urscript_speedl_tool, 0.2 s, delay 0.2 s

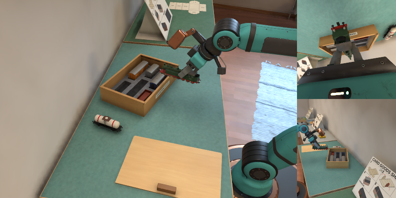R 144 529 818, -49 82 28, -50 0 -87, 32. Camera 684, 1 63 78, 100 -1 0

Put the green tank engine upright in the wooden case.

speedl(in_tool([-0.079, -0.003, 0.050, -0.42, 0.00, -0.60]), a=5)
rq_move(254)
